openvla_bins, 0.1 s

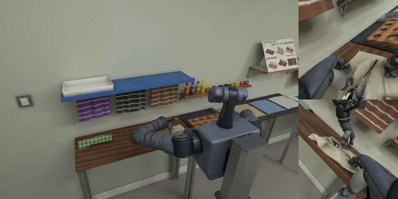R 322 320 1511, -25 71 66, -59 -66 48, 88, tips 15 -4 124, 21 98 126, 4 99 125, -13 99 121, -28 98 106. L 184 261 1582, 33 80 50, -7 54 -84, 18, tips 15 -31 124, 24 -64 126, 6 -64 125, -10 -40 66, -22 -39 59. Base. Camera 1816, -1 -89 -45

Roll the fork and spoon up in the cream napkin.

129 128 128 128 128 128 232 128 128 128 128 128 128 128 128 128 128 128 128 128 128 128 128 128 128 128 128 128 61 128 128 128 128 128 128 128 128 128 128 128 128 128 128 128 128 128 128
